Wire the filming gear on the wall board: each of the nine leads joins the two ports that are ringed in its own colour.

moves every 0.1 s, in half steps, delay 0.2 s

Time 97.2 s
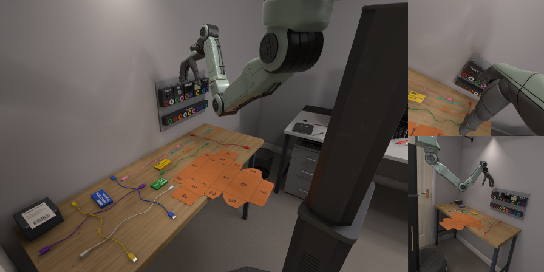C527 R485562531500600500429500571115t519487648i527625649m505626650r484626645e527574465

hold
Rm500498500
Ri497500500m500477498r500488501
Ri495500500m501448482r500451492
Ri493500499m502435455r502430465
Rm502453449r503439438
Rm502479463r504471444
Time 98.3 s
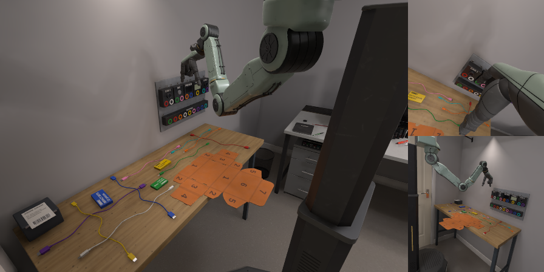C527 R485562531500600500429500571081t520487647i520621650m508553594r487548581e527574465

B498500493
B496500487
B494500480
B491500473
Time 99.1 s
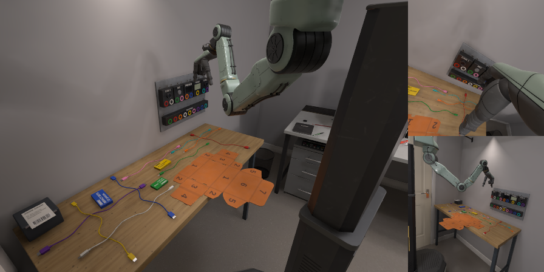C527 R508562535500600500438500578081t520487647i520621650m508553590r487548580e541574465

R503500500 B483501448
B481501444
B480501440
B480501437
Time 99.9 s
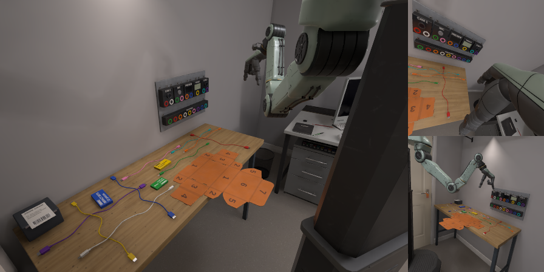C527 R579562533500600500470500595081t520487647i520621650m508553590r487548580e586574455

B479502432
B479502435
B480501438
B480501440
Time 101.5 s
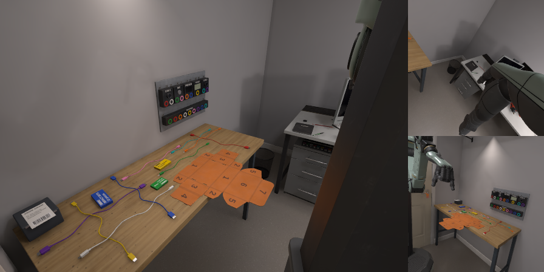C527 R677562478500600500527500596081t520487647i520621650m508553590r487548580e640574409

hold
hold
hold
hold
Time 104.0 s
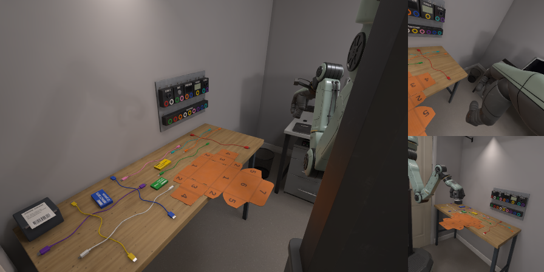C527 R605595479480598506520498598015t522531629i523576631m508552590r487548580e597606390

R409542501501498508500t501499499i501496499m500500499
R409542501501498508500t501508495i502487494m500500497r500500497
R409542501501496508500t500499500i500499500m500500501r499500500
R411540502501496508500t500502501m500500501r500500501
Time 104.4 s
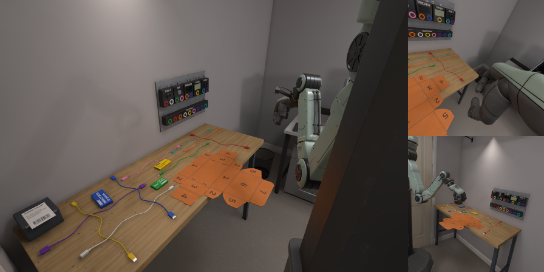C527 R584605479474597505519499598007t522536628i524572630m508552589r487548580e589610382

R409542501501498508500t500497502i499505503
R411542499502498510500t500501501i500503501
R412540501502498510500
R419536501502498507500
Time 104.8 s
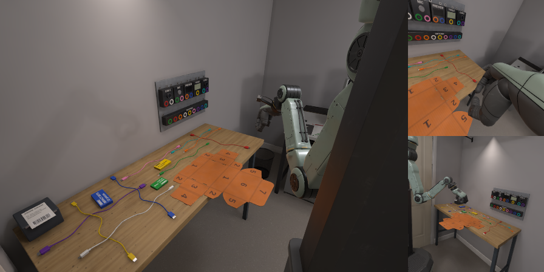C527 R564614479469595505517500599005t523538628i524571630m508552590r487548580e584612375

R436530500503498505500
R455520500502498504500
R479510500
R496502502500500503500
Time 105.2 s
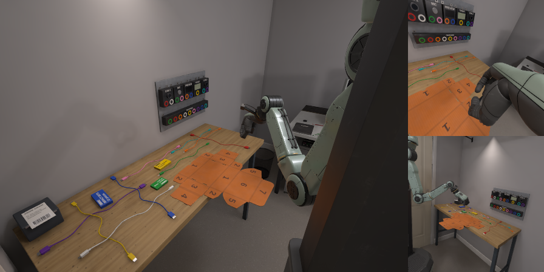C527 R547621479464593506515500599004t523539629i524573631m508552590r487548580e581612372

hold
hold
hold
B503500496
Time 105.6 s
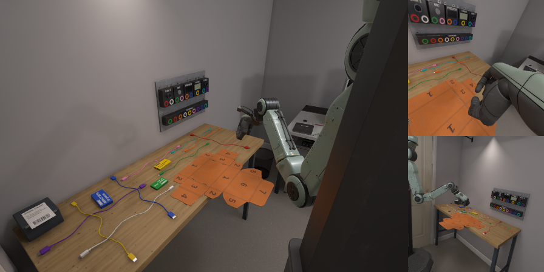C527 R546622479463593505515500599004t523539629i524573631m508552590r487548580e581612372

B508500488
B514500477
B520499468
R505502504 B525499460
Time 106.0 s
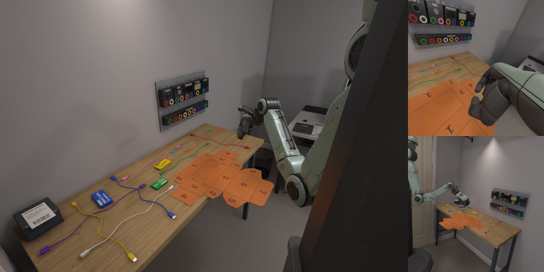C527 R549622482463593506517500599004t523539629i524573631m508552590r487548580e583613375

B529499454
B533498448
B536498442
R503500500 B539497439
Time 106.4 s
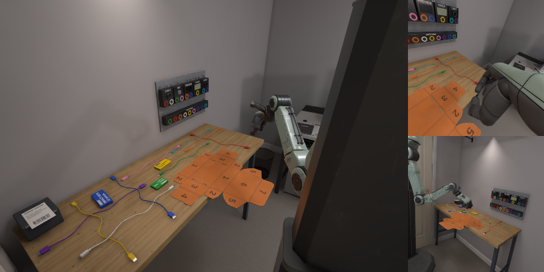C527 R572622496464593511529500596004t523539629i524573631m508552590r487548580e594613386

B541497436
B543497436
B543497436
R501500498 B543497436
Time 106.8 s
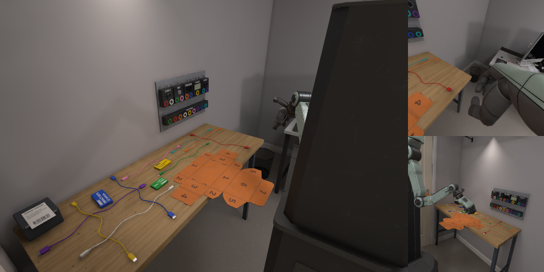C527 R611622511467593517547500588004t523539629i524573631m508552590r487548580e611613399

B541497438
B539497442
B536498446
B533498452
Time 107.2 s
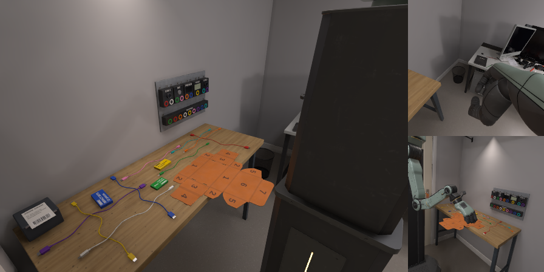C527 R654622518471593523563500578004t523539629i524573631m508552590r487548580e631613409

B529498457
R497498500 B524498464
B519499473
R496498499 B514499481
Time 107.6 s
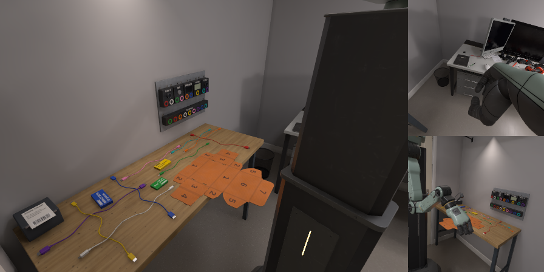C527 R686622519474593527574500567004t523539629i524573631m508552590r487548580e646613414

B508499489
R494500500
B501499502
R498498499 B502499506
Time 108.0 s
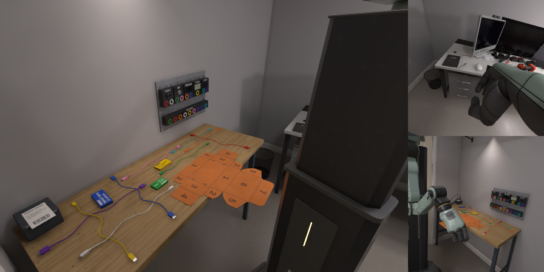C527 R697622518476593529577500564004t523539629i524573631m508552590r487548580e651613415

B504499512
B506499518
B508499523
R499500502 B509499528
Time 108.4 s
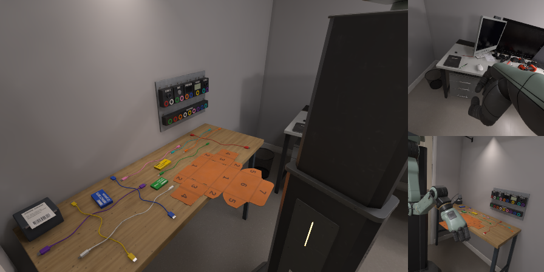C527 R694622520475593528576500565004t523539629i524573631m508552590r487548580e651613417

R497500500 B510500533
R497500500 B511500537
B513500540
B514500544
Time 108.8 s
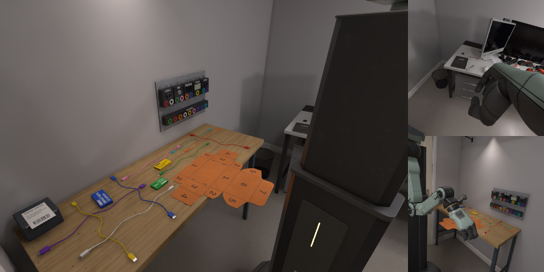C527 R685622529473593526570500572004t523539629i524573631m508552590r487548580e651613422

B516500550
B517500554
R499500502 B518500558
B519501561
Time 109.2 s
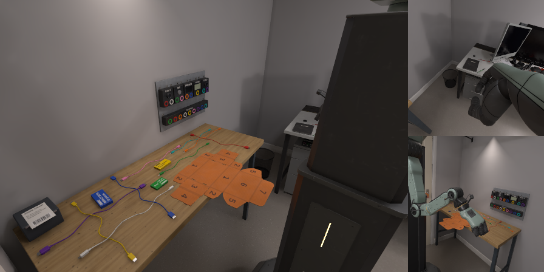C527 R670622540470593522560500580004t523539629i524573631m508552590r487548580e651613430

B520501565
B521501567
B521501569
R498500499 B522501572
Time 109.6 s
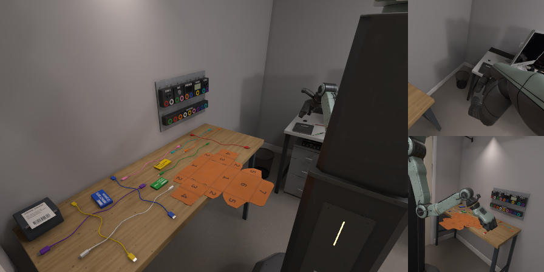C527 R649622551466593517545500589004t523539629i524573631m508552590r487548580e649613440

B523502574
B523502575
B523502575
B524502574
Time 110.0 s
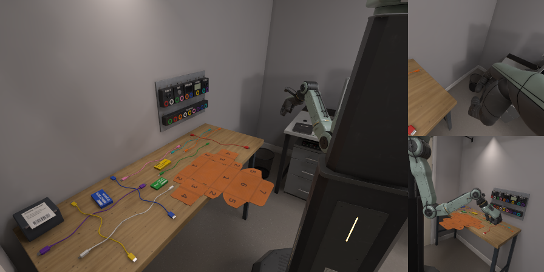C527 R621622559464593509525500597004t523539629i524573631m508552590r487548580e644613450

B524502574
B524502574
B523502574
B523502572
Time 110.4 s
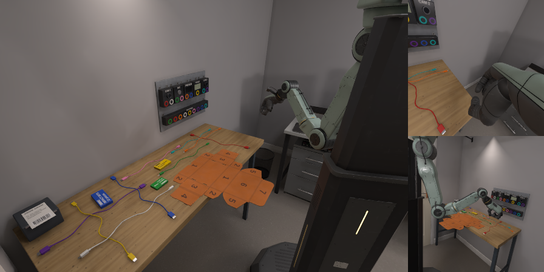C527 R591622561463593501504500600004t523539629i524573631m508552590r487548580e637613460

B523502570
B522502568
B521502567
B521502564
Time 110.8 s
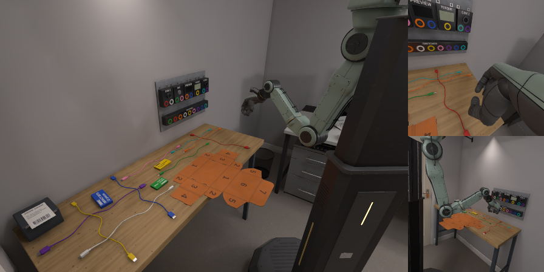C527 R561622557463593493482500598004t523539629i524573631m508552590r487548580e628613468

B521502560
B520502557
B518502554
B517502550
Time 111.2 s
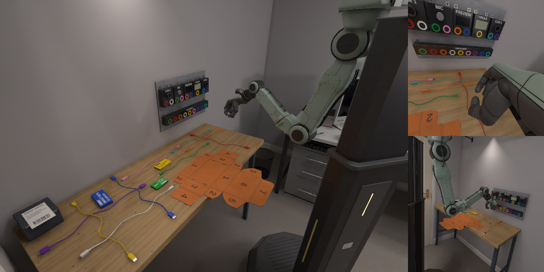C527 R535622548465593486464500593004t523539629i524573631m508552590r487548580e619613473

B516502547
R500500500 B515502543
R502500501 B513502539
B512501535
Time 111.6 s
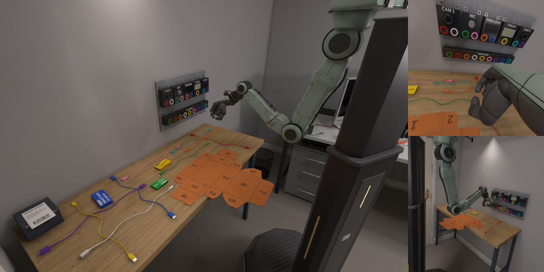C527 R516622536468593481449500586004t523539629i524573631m508552590r487548580e611613476

B511501531
B510501528
B508501524
B506501520
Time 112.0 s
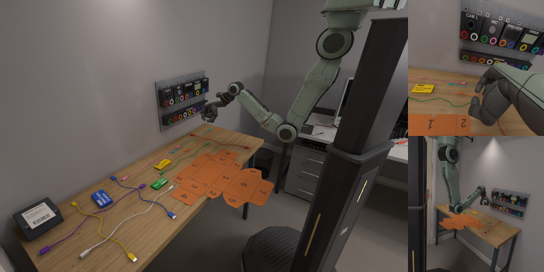C527 R505622528470593478440500580004t523539629i524573631m508552590r487548580e605613477

R502500501 B504501515
B503501510
R502498501 B502501506
hold
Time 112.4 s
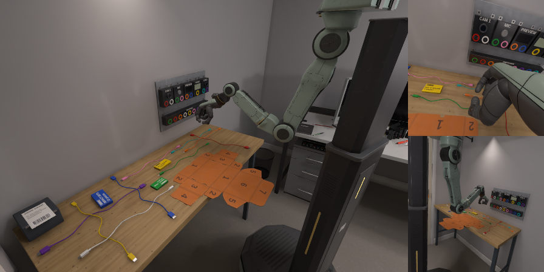C527 R499622523471593476436500577004t523539629i524573631m508552590r487548580e603613478

hold
hold
R489514509t500499500i500502500 B500500500
R476532522499498502500
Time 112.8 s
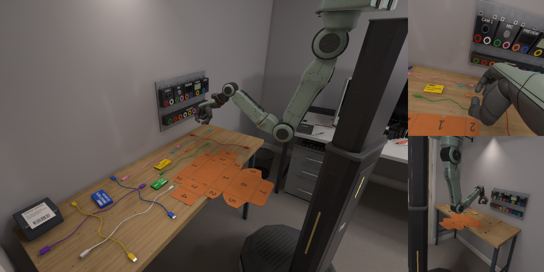C527 R499622523471593476436500577004t523539629i524573631m508552590r487548580e602613478

R460550534497496503500i499501500
R449562543497496503500
R447568546499496504500
R445570548499496504500
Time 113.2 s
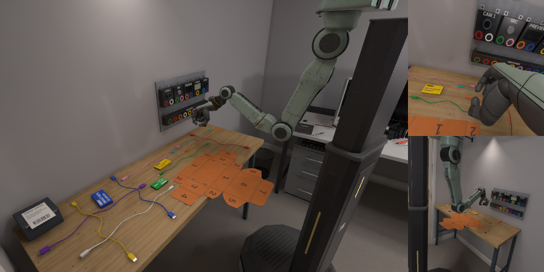C527 R492630528471592474434501575006t522539629i524574631m508552590r487548580e598611482

R447570546499496504500
R447568546499496504500
R450564542499498504500
R453558539500498503500
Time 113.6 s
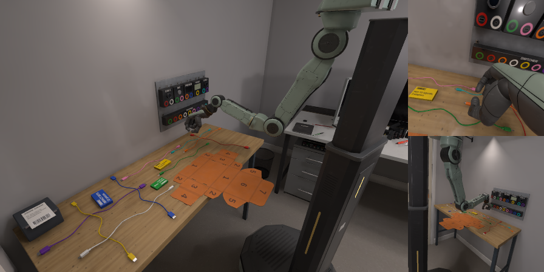C527 R480646538471591470431501572006t522539629i524574631m508552590r487548580e590607489

R456556533500498503500
R456554523
R458552511500500503500
R460548494
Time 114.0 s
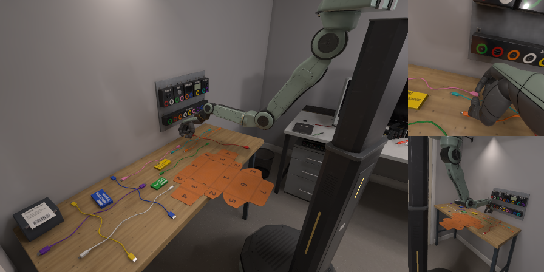C527 R469659546470590468429501571006t522539629i524574631m508552590r487548580e580600497

R462546480502500501500
R468538475
R476530476502500501500
R486516485
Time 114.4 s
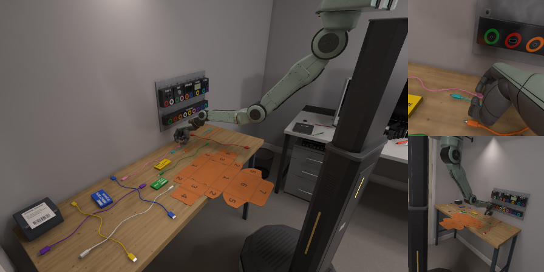C527 R461670544469590468429501570006t522539629i524574631m508552590r487548580e571594499

hold
R500500500
hold
R498502499
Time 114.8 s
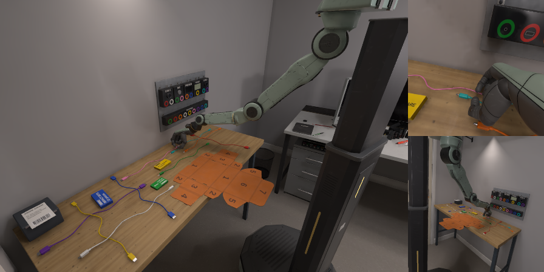C527 R458673541469590468429500570006t522539629i524574631m508552590r487548580e569592499

R491508492
R485516487
R486522488500502500500
R492522493
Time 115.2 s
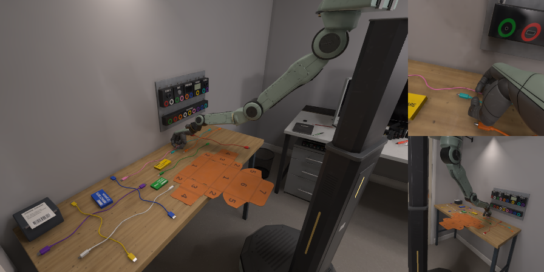C527 R457674540469590468429500570006t522539629i524574631m508552590r487548580e567590499

R495522496
R498518499
R505518497
R507518495
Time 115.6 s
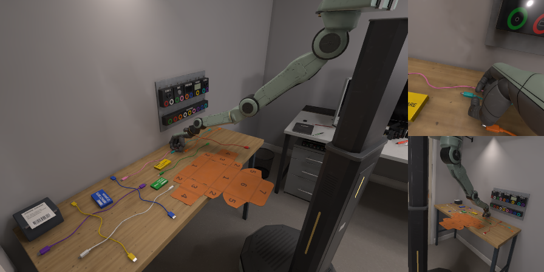C527 R455678539468590469430499571006t522539629i524574631m508552590r487548579e561585502

hold
Rr500501501
Rt500502500i500498500
R507510492t500505500i501495500
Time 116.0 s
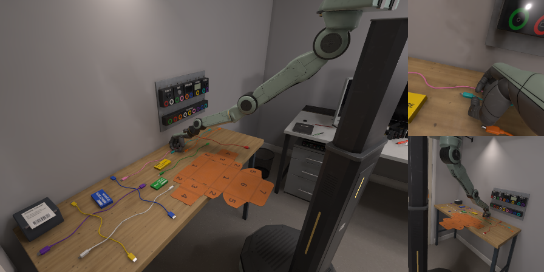C527 R455678540468590471430498571005t522539629i524574631m508552590r487547579e561585501

R507506492
R505504494t500504500i501495500
Rt500503500i501495500
R505506497t500503500i500495500
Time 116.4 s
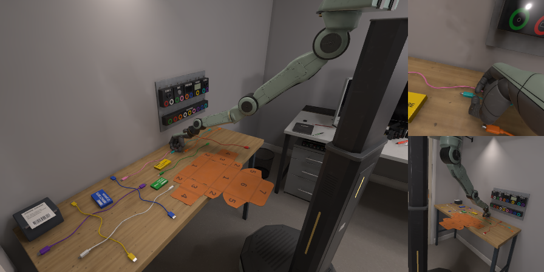C527 R455678539468590471430498571000t523543629i525570631m508552589r487548579e562587501

Rt500503500i500495500
Rt501505497i501495497r500500499
R504504498t502517490i503484490m500500497r500500497
R506490500t504526482i506476481m500500496r500500496
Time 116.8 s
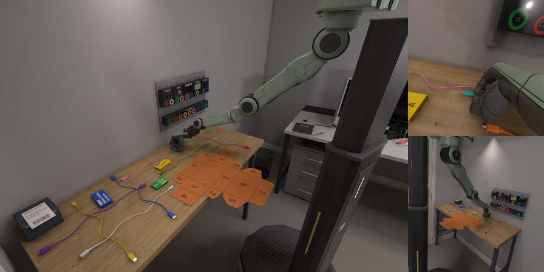C527 R455678539468590470430499571000t522545629i525564631m508552589r487548580e562587501

R510472504t505528480i506474479
R513454506499502502500t504527482i505475481m500500496r500500497
R518446507499504502500t504524485i505478484m500500496r500500497
R520446507499506502500t503520487i504481486m500500496r500500497
